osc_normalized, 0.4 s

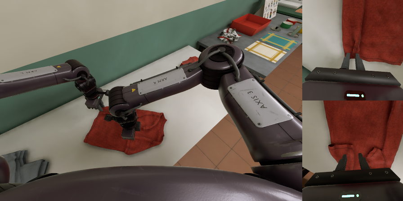R 330 93 64, 0 -1 -100, 100 -8 0, 37. L 493 300 47, 0 0 -100, -99 12 0, 17. Base. Head 0 54. Camera 129 2 636, 58 0 -82, 0 -100 0

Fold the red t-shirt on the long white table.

[-0.006, 0.021, -0.048, -0.004, 0.004, 0.039, 0.33, -0.392, 0.064, 0.089, -0.003, -0.013, -0.001, 0.43, 0.000, 0.000, 0.000, 0.000, 0.000]
